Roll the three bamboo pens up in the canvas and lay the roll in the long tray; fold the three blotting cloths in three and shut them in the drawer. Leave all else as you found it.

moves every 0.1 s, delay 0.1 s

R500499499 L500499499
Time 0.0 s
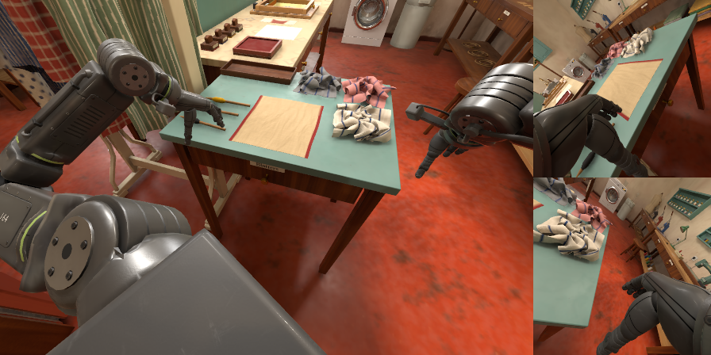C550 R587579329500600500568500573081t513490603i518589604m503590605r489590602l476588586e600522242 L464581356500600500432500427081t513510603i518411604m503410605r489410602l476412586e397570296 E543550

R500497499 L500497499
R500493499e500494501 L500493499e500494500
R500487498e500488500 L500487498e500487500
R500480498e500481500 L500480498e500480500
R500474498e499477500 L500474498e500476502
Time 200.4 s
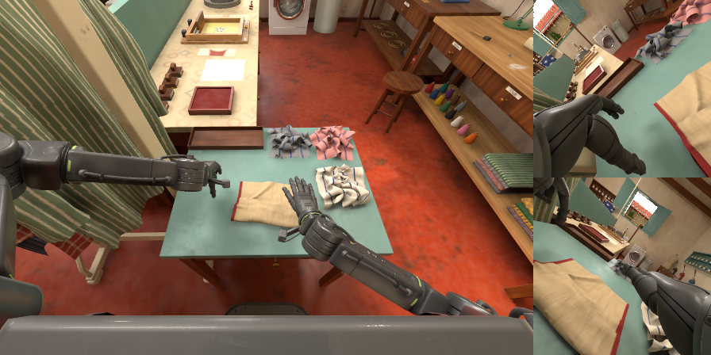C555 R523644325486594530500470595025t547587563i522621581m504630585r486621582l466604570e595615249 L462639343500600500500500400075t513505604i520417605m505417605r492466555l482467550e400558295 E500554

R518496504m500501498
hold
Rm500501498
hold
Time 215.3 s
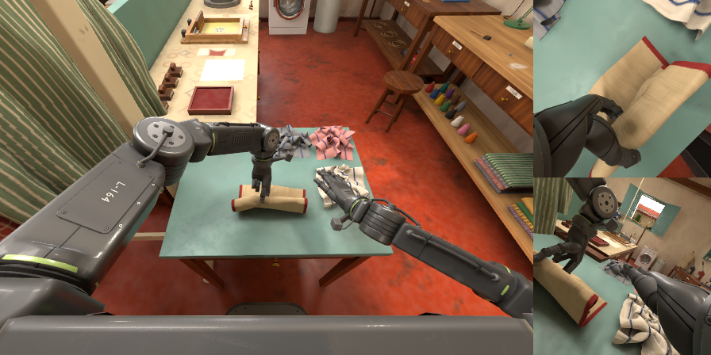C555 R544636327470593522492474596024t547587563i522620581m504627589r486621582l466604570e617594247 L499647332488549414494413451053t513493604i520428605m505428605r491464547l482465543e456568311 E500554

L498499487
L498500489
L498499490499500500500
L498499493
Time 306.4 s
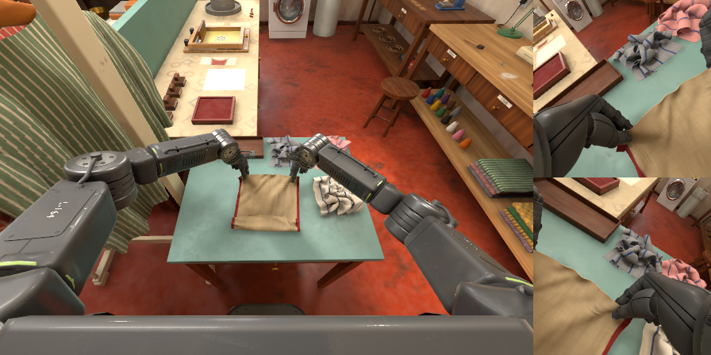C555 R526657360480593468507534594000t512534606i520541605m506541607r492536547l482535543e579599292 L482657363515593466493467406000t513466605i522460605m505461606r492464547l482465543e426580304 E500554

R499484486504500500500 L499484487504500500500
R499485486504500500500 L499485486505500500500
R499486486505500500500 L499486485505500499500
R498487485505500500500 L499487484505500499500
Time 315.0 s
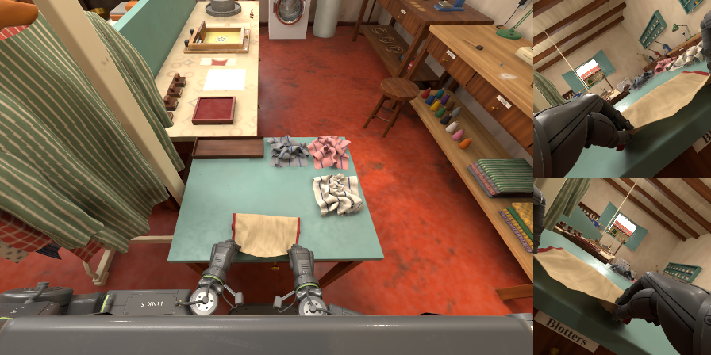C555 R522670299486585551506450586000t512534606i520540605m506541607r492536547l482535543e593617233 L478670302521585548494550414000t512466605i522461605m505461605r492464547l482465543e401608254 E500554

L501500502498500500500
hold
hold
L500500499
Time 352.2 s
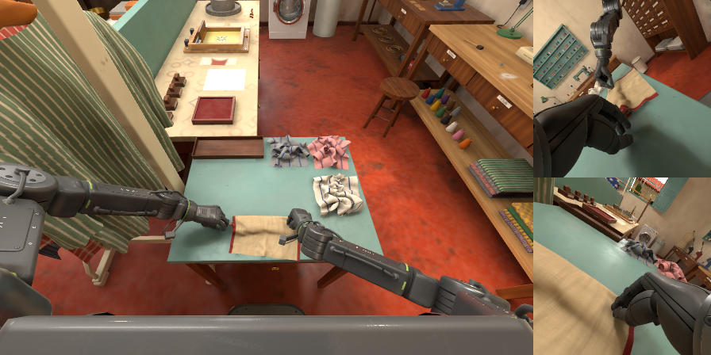C555 R523671323480597511505490599000t513536604i520541605m504539605r492536547l482535543e594614257 L462671320522598501403522497007t513470604i520450605m506451605r492466555l482467550e400573291 E500554

hold
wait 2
L502499500
L503500502
L505500502
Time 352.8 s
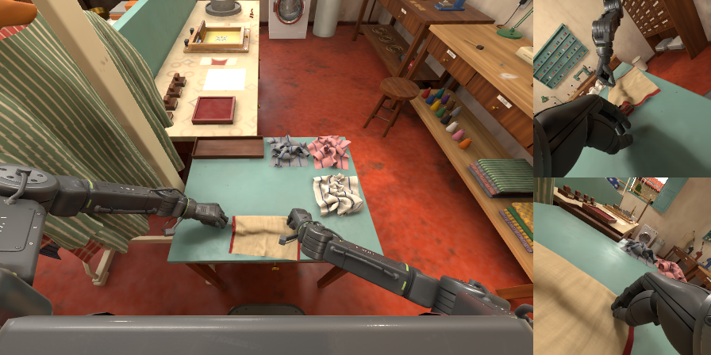C555 R523671323480597511505490599000t513536604i520541605m504539605r492536547l482535543e594614257 L461671321522598501403522497007t513470604i520450605m506451605r492466555l482467550e401573291 E500554

L507500502500499499500
L508499501
L508499500
L507499499500500500500
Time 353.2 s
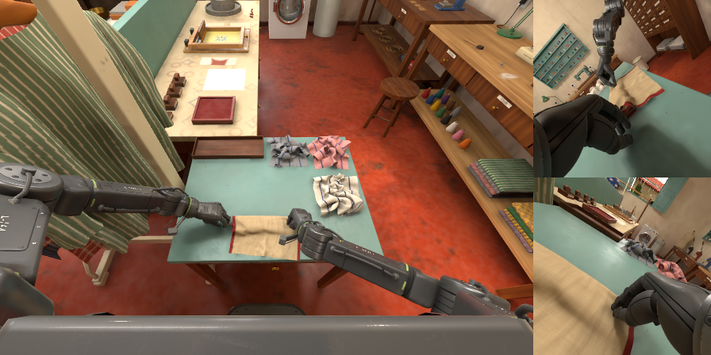C555 R523671323480597511505490599000t513536604i520541605m504539605r492536547l482535543e594614256 L464671322523597501403523496007t513470604i520450605m506451605r492466555l482467550e402574292 E500554

L507500499
L507500499
L508499499
L508499499
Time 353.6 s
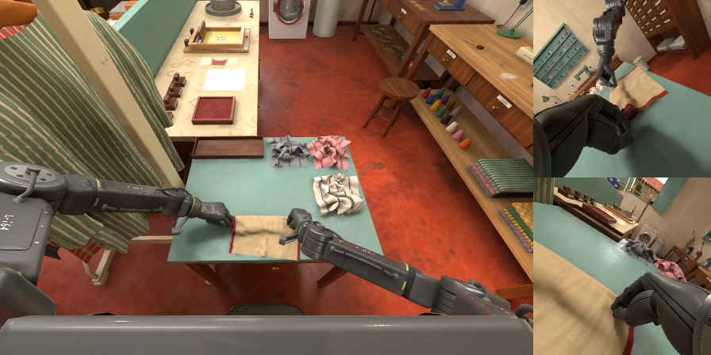C555 R523671323480597511505490599000t513536604i520541605m504539605r492536547l482535543e594614257 L466671322523597501403523496007t513470604i520450605m506451605r492466555l482467550e403575293 E500554

L508499499
L508499500
L508499499
L507499499
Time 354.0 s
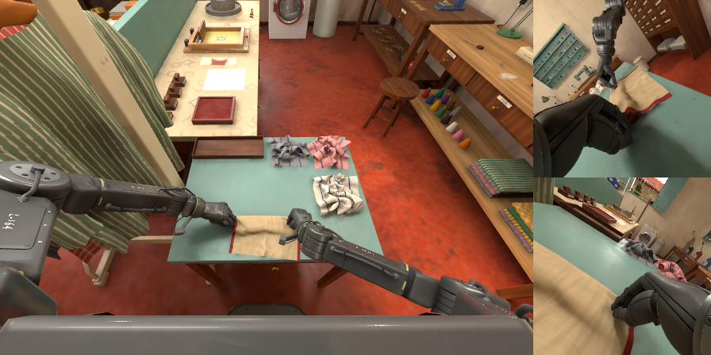C555 R523671323480597511505490599000t513536604i520541605m504539605r492536547l482535543e594614257 L469671322523597501403523496007t513470604i520450605m506451605r492466555l482467550e404575294 E500554

L507499499
L507500499
hold
L503500499
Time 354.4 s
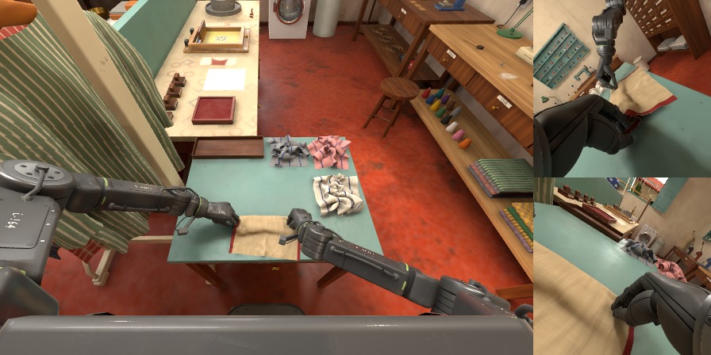C555 R523671323480597511505490599000t513536604i520541605m504539605r492536547l482535543e594614257 L471671322523597501403523496007t513470604i520450605m506451605r492466555l482467550e405575294 E500554

hold
hold
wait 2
L495499499
L490498500
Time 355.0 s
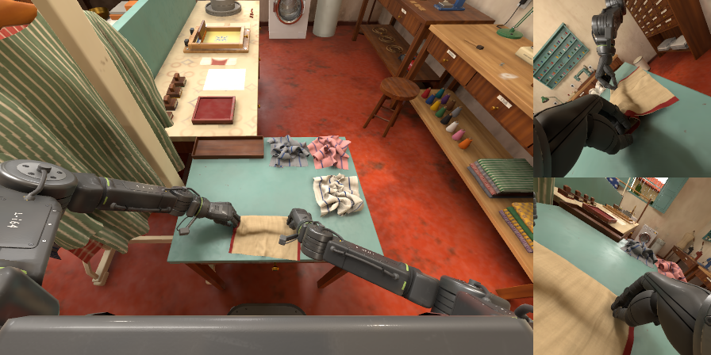C555 R523671323480597511505490599000t513536604i520541605m504539605r492536547l482535543e594614257 L472671322523597501403523496007t513470604i520450605m506451605r492466555l482467550e405575294 E500554

L485498500
L485497499t500504500i500497500m500496500
L485495499500497501500t500510500i500491500m500490500
L486492498500494501500t500512500i500489500m500489500
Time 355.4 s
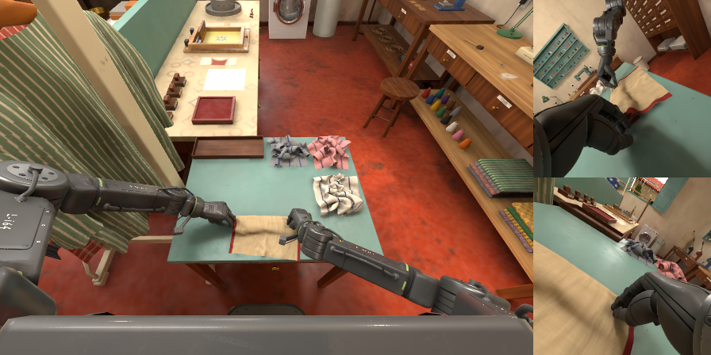C555 R523671323480597511505490599000t513536604i520541605m504539605r492536547l482535543e594614257 L467671322523597501403523496010t513472604i520449605m506449605r492466555l482467550e403574293 E500554

L486485498500490501500
L488479497500489500500
L492482498501491500500
L496490498
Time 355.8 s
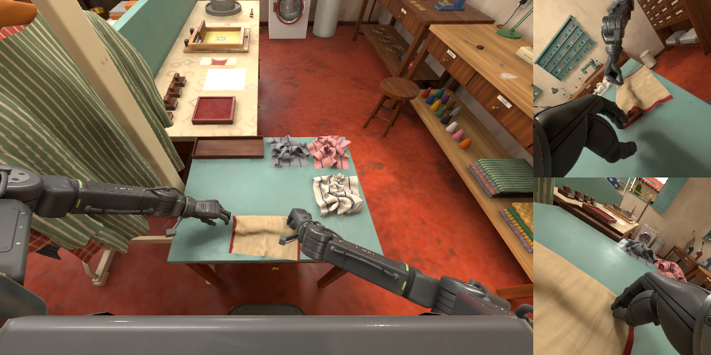C555 R523671323480597511505490599000t513536604i520541605m504539605r492536547l482535543e595614256 L463667322522598503403522487030t513482604i520439605m506440605r492466555l482467550e397571289 E500554

hold
hold
hold
R501497499 L503497499499496500500t500503500i500497500m500496500
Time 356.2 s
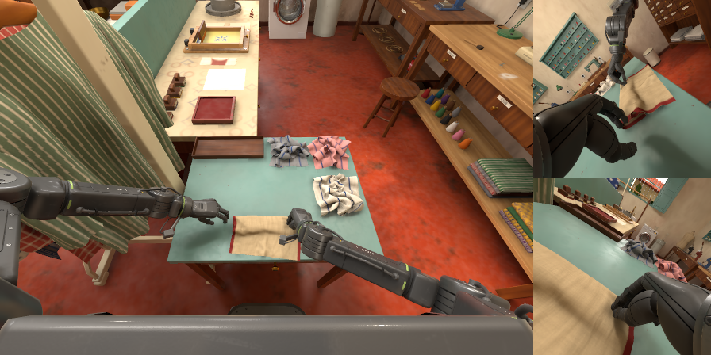C555 R523671323480597511505490599000t513536604i520541605m504539605r492536547l482535543e594614257 L462664322522598504404522483031t513482604i520439605m506439605r492466555l482467550e395569288 E500554

R501494499t500504498i499499499m501501499r500499501l500500501 L506493499499492501500t500509500i500491500m500491500
R502490499501500500500t500494500i500508501m501509501r500498505l500499503 L510489499499487501500t500514500i500486500m500486500
R503487499t500488501i500513501m501515501r500499505l500499504 L513487499499484502500
R505486498502500500500t500488501i501513501m500514501r500499504l501498505 L515487498499482502500t500507500
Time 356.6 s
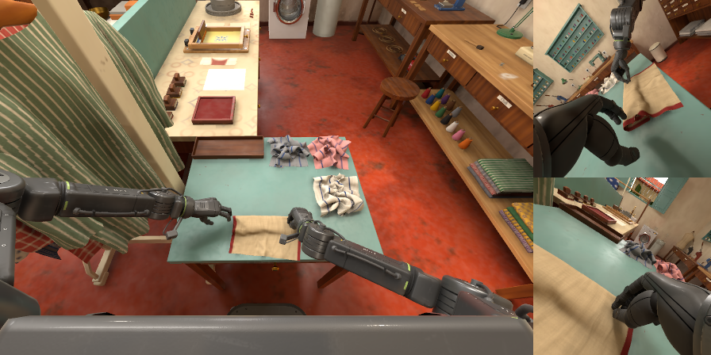C555 R523669323480597511505490599000t513534604i520545605m505544605r492535550l482535545e595614257 L464662322520598505406521473051t513492604i520428605m506429605r492466555l482467550e394568287 E500554

R506485498i500508500m500509500 L515487499499481502500
R507484498r500500502 L516488498499480502500
R508483499501500500500l500500501 L516489499499480502500
R509482500502500500500r500500502l500500501 L516491499499480502500
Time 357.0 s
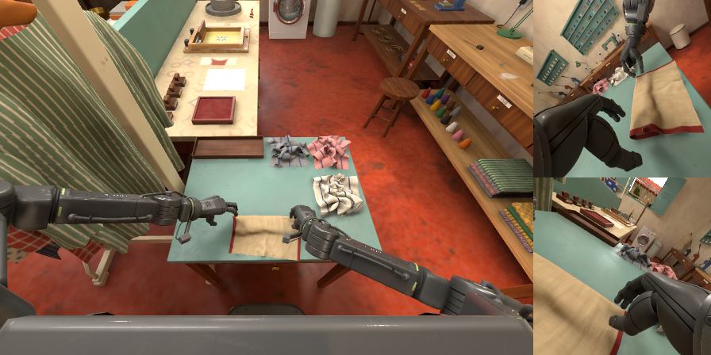C555 R525664323480597513505488599019t513523605i520555606m505555605r492534553l482533549e598612256 L469658322516598508414518452060t513497604i520425605m506425605r492466555l482467550e392570284 E500554

R510482500t500499500i500502500m500501500 L517493499499481502500t500501500i500498500m499498500
R511482499502500500500t500493500i500507500m500507500 L518495499498481502500t500507500i500493500m499493500
R512482499t500490500i500510500m500510500 L518497499498481502500m500493500
R513481499502499499500 L519498500499480502500
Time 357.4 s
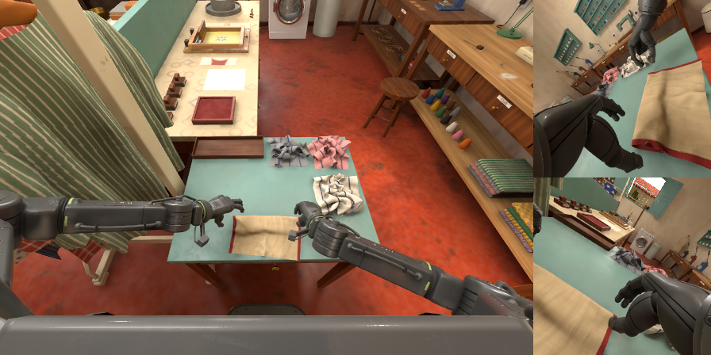C555 R529658323480597515505486599027t513520605i520559606m505559605r492534555l482533550e602609256 L474656322511599509427514433068t513501604i520420605m505421605r492466555l482467550e392575281 E500554

R516480499503499499500e517484500 L520500500499480501500
R519479499503499499500 L522501500498480501500
R523479499503499499500 L523501500498481501500
R525478500503499499500 L524502501498481501500e527521513
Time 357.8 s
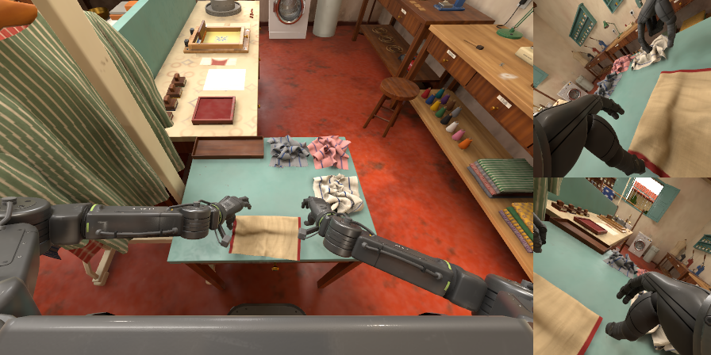C555 R533652323481597517504483599039t513513605i520565606m505565605r492534555l482533550e607604255 L480656323508599509443512419074t513504604i520418605m506418605r492466555l482467550e397583282 E500554

R528478499503498499500 L524502501498481501500e529520513
R529477499503498499500 L523503501498480501500
R531476499503498499500 L522503500498480502500
R531476499503499499500 L520504500498480502500
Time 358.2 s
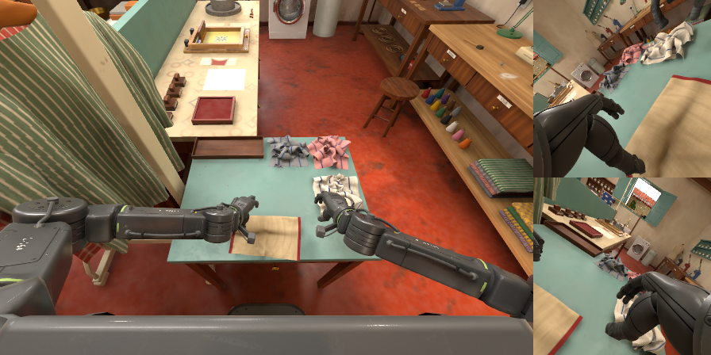C555 R544644323481596520501480598040t513513605i520565606m505566605r492534555l482533550e615596253 L489657323504600507466508406074t513504604i520418605m506418605r492466555l482467550e406590286 E500554

R531475499503499499500 L518504500498481501500
R530475499504499499500 L515505500498484501500
R530475499504499499500 L512507500498487501500
R531474499505500499500 L510511500498490501500
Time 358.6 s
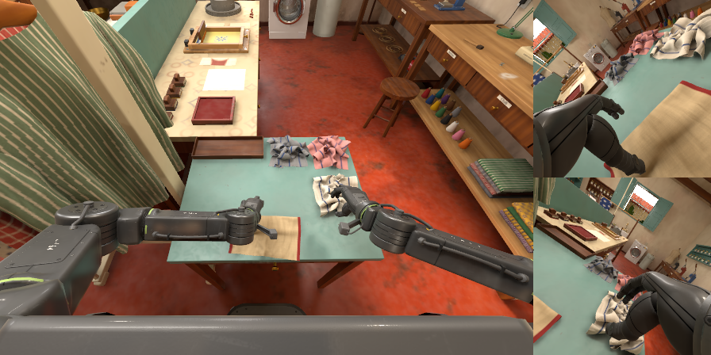C555 R555635323482595524500476597040t513513605i520565606m505566605r492534555l482533550e623583250 L495659323501600504487505401074t513504604i520418605m506418605r492466555l482467550e416597288 E500554

R531474499505500500500 L508514499498493500500e517508502
R528477498505500500500 L506514499498495500500
R522481498 L504511499499497500500
R513489498502500500500 L501507499499498500500
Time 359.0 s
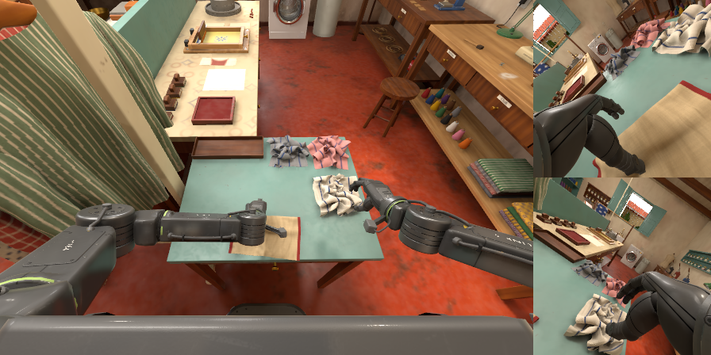C555 R565627323482594529500470595040t513513605i520565606m505566605r492534555l482533550e629568245 L498664324500600502495502400074t513504604i520418605m506418605r492466555l482467550e423601289 E500554

R506494499 L500503499
hold
hold
hold
